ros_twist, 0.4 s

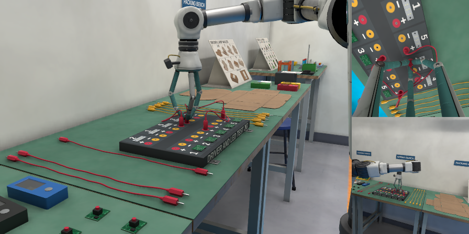R 507 -314 848, 0 0 -100, 64 -77 0, 5, tips 0 -8 197, 8 5 199, -8 6 198. Base. Camera 97 605 1102, 43 -87 -25, -90 -44 1

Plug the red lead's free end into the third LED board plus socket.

twist: {linear: {x: 0.001, y: -0.001, z: 0.013}, angular: {x: 0.00, y: 0.00, z: 0.00}}
gripper: {position: 0.016}
thumb: {thumb_x: 0.000, thumb_y: -0.020, thumb_z: 0.011}
index: {index_x: 0.028, index_y: 0.018, index_z: 0.021}
middle: {middle_x: -0.026, middle_y: 0.016, middle_z: 0.020}
cmd_vel: {linear: {x: -0.001, y: 0.000}, angular: {z: 0.000}}
